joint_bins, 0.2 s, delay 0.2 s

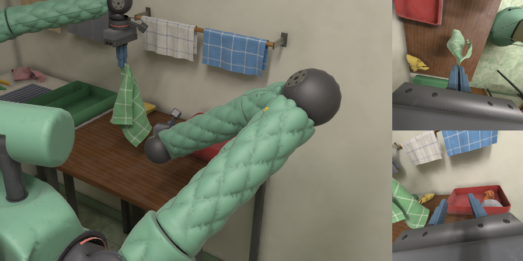R joints 133 25 -126 135 -164 72 -55, 688 34 222, 95 30 -12, 30 -95 0, 50. L joints 136 49 -110 100 120 -101 -43, 700 292 369, 0 1 -100, -100 1 0, 2. Torso joints 456. Camera -357 -710 903, 73 48 -48, 56 -83 2

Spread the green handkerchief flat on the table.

128 128 128 128 128 128 128 116 128 128 128 128 128 128 128 7 128
